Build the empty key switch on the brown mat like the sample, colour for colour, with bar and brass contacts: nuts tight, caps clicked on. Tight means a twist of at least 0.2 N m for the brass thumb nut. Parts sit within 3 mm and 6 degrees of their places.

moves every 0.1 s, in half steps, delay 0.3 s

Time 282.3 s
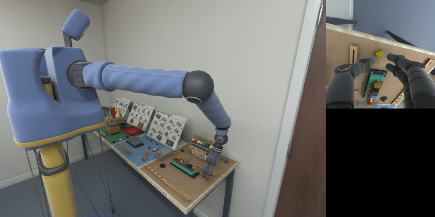C515 R574668465477597504441489420029t500473676i515525678m485525678e532518397

R500526503
R501518502
R497508500
hold
hold
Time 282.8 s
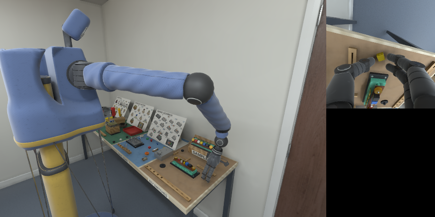C515 R574674465477597503441489420029t500473676i515525678m485525678e533520399

Rt500499501
Rt500503500i500496500m500496500
Rt500511500i500488500m500488500
Rt500508500i500492500m500492500
Rt500503499i500497499m500498499
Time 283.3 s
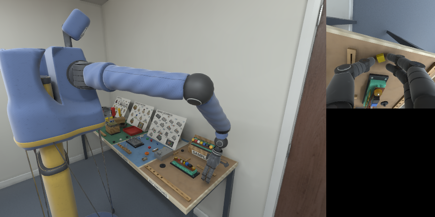C515 R574674465477597504441489420029t500474676i515525678m485525678e533521400

R497496500t500505498i500496498m500497499
Rt500506498i500495498m500497499
R497494500
R497478500i500494498m500498499
R496460501500504500500t500504499i500493498m500498500
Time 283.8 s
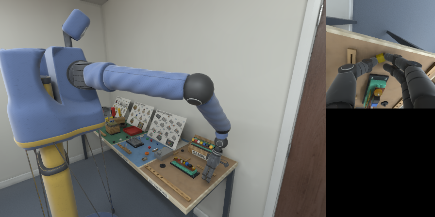C515 R574674465477597504441489420012t500482676i515518678m485516677e533521400

R490438506500512500500
R482426513500520500500m500499500
R464432531500526500500
R444454551500528500500t500505498i500493498m500499499
R433476563498528501500
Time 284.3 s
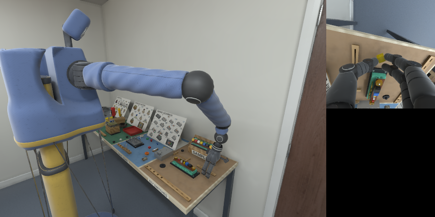C515 R573664466478597505436490424010t500483676i515518678m485513677e531518395

R429492568500528503500
R428496570501528502500
R427498565500528500500e505506509
R430498563500528500500e507504515
R436498557503524500500e507508515
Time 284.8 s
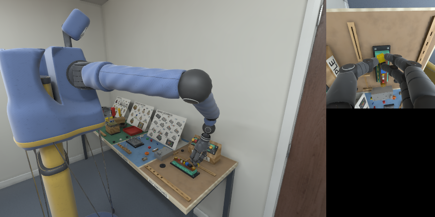C515 R558656481480597510418489444009t500483676i515518678m485512676e528517390

R450504543503518500500
R465510527501512502500
R483504514501506502500
hold
hold
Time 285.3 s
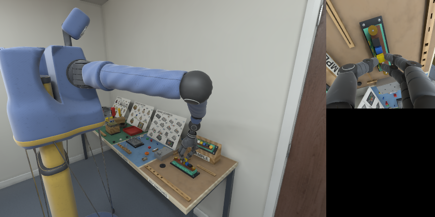C515 R542658496483598514408490463009t500483676i515518678m485512676e530519392

hold
R498502501498506501500
R500506500498512501500
R500506500498510501500
R497504500
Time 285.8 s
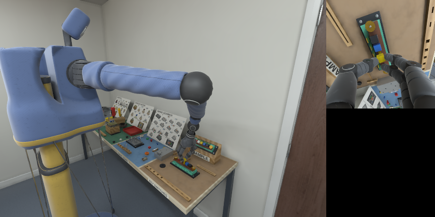C515 R541658497483597515407489465009t500483676i515518678m485512676e530519393

R496502501
R497502500
R497504500
R497504500
R497504500
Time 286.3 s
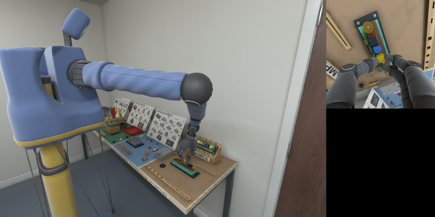C515 R541660497483597515405488470009t500483676i515518678m485512676e530520394

R497504500
hold
hold
hold
hold
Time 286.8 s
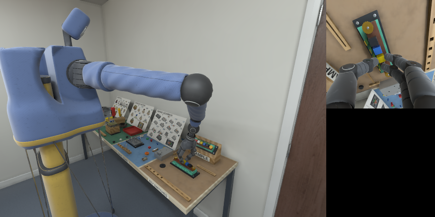C515 R541662497483597515405488470009t500483676i515518678m485512676e531521395

hold
Rt500503499i500494498
Rt500501499i500498499
Rt500499500i500501500m500501500
Rt500498500i500502500m500502500
Rt500497500i500503500m500504500
Rt500496500i500504500m500505500
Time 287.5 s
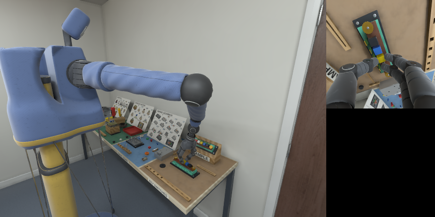C515 R541662497483597515405488470010t500483676i515518678m485512676e531521395

Rt500493500i500505500m500509501
Rm500509502
Rt500496501
Rm500504501
hold
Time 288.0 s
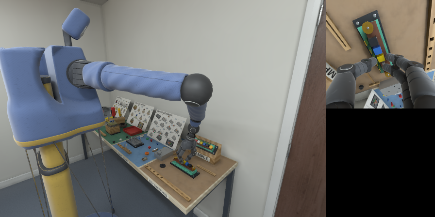C515 R541662497483597515405488470020t500478676i515523678m485518676e531521395

Rt500499500
R498492501
R496470501
R490450506500504500500
R464450526500510500500
R437458549500514500500
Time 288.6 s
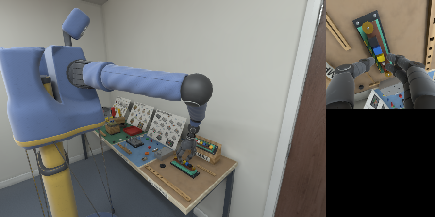C515 R541661497483597515405488470029t500473677i515525678m485525678e530520394

R421474565500514500500e514500525
R415490567500514500500e521504543
R415498567500516500500e522510547
R414498566500516500500e522514550
R413496567501516502500e521518556
